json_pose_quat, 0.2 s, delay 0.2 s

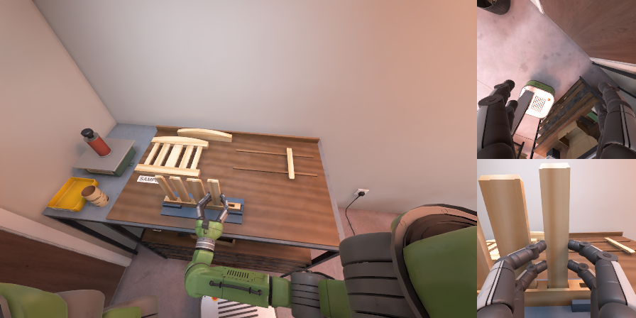R 415 29 130, 96 -27 1, -27 -96 0, 29, tips 19 -21 146, 18 23 146, -18 24 146, -18 -21 146. L 24 645 161, 0 0 -100, 92 39 0, 126, tips 18 74 147, 18 -74 147, -18 -74 147, -18 74 147. Base. Camera 103 -10 745, 62 -10 -78, -15 -99 0
{"right": {"position": [0.415, 0.029, 0.130], "rotation": [0.097, 0.697, -0.096, 0.704], "gripper": 0.029, "thumb": [0.019, -0.021, 0.146], "index": [0.018, 0.023, 0.146], "middle": [-0.018, 0.024, 0.146], "ring": [-0.018, -0.021, 0.146]}, "left": {"position": [0.024, 0.645, 0.161], "rotation": [0.000, -0.554, -0.833, 0.002], "gripper": 0.126, "thumb": [0.018, 0.074, 0.147], "index": [0.018, -0.074, 0.147], "middle": [-0.018, -0.074, 0.147], "ring": [-0.018, 0.074, 0.147]}, "base": [0.000, 0.000, 0.000]}

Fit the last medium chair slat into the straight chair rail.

{"right": {"position": [0.415, 0.028, 0.108], "rotation": [0.097, 0.704, -0.094, 0.698], "gripper": 0.014, "thumb": [0.018, 0.010, 0.129], "index": [0.018, -0.021, 0.120], "middle": [-0.018, -0.021, 0.120], "ring": [-0.018, 0.021, 0.121]}, "left": {"rotation": [0.001, -0.554, -0.833, 0.003]}}
